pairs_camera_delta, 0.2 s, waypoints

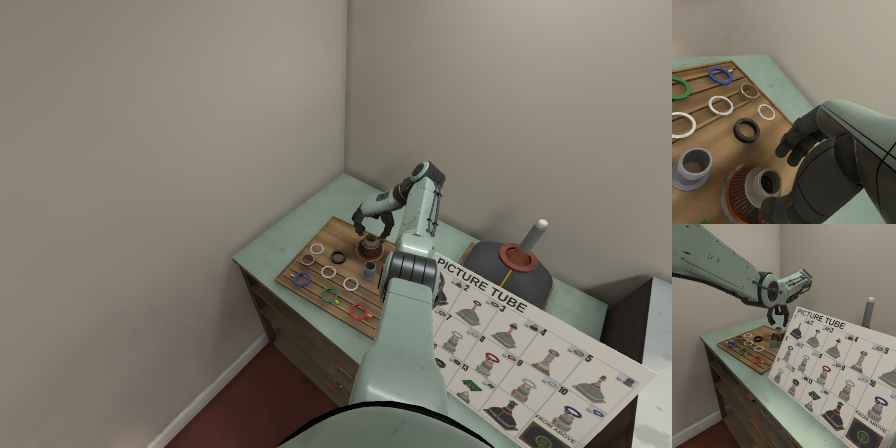R 118 25 963, 0 69 72, -95 -22 22, 52, tips 19 21 149, 30 92 150, 8 91 150, -14 48 80. Base. Camera 819, 0 -69 -72

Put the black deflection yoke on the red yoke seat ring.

position x=+0 y=+0 z=-1 rotation rx=+0.2 ry=+0.1 rz=+0.2 grip=-1 thumb thumb_x=+0 thumb_y=+1 thumb_z=+0 index index_x=+0 index_y=+0 index_z=+0 middle middle_x=+0 middle_y=+0 middle_z=+0 ring ring_x=+0 ring_y=+0 ring_z=+0 | base forward=+0 left=+0 turn_left=+0.0
